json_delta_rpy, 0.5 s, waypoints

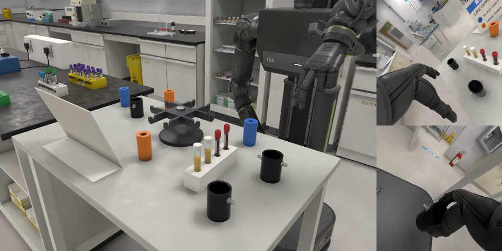R 112 4 431, 0 0 -100, 38 93 0, 46, tips 13 9 105, 20 68 105, 5 68 105, -8 35 47, -18 35 43. L 503 302 1032, 0 0 -100, -100 0 0, 81, tips 13 11 103, 20 -89 104, 5 -90 105, -9 -34 56, -18 -32 50. Base. Camera 1102 586 1241, -59 -69 -41, -75 66 -1

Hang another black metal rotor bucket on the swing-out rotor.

{"right": {"position": {"x": -0.2, "y": -0.1, "z": 22.4}, "grip": 0.39, "thumb": {"thumb_x": 0.0, "thumb_y": 10.8, "thumb_z": -0.9}, "index": {"index_x": -0.3, "index_y": -6.8, "index_z": -0.7}, "middle": {"middle_x": -0.1, "middle_y": -5.8, "middle_z": -1.0}, "ring": {"ring_x": -0.1, "ring_y": -0.7, "ring_z": 0.5}, "little": {"little_x": 0.3, "little_y": 0.0, "little_z": -0.1}}, "left": {"position": {"x": 0.0, "y": -0.2, "z": 1.0}, "thumb": {"thumb_x": 0.0, "thumb_y": -0.2, "thumb_z": 0.1}, "middle": {"middle_x": -0.5, "middle_y": 0.0, "middle_z": 0.0}, "ring": {"ring_x": 0.0, "ring_y": -0.1, "ring_z": -0.1}, "little": {"little_x": 0.2, "little_y": 0.0, "little_z": -0.1}}, "base": {"forward": 0.0, "left": -0.1, "turn_left": 0.0}}
